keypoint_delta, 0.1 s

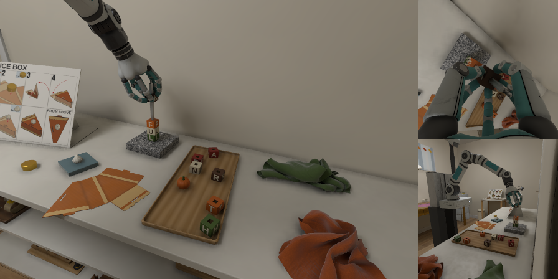R -195 220 752, 38 88 29, 79 -14 -60, 34, tips 0 -25 146, 28 -9 147, 16 20 146, -14 20 146, -24 -8 147. Base. Camera 431, 3 45 89, 100 -7 0

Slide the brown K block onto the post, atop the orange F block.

R500537500512499491489503509t500503499i492503497m498495498r502500500l503499499 B500500500
